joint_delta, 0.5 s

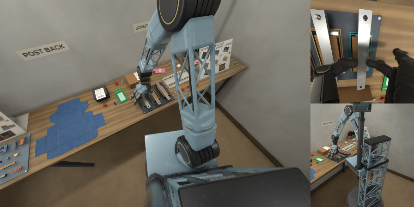R joints -13 29 9 124 6 27 -95, 541 224 60, -4 12 -99, -35 93 13, 20, tips 0 -23 157, 30 95 176, 0 21 161, -30 105 172. Torso joints 489. Base. Camera 7 196 805, 52 -7 -85, -14 -99 0

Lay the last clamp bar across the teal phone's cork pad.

R578527558493545503427485t500507496i500501500m500488494r500503498 B500500500
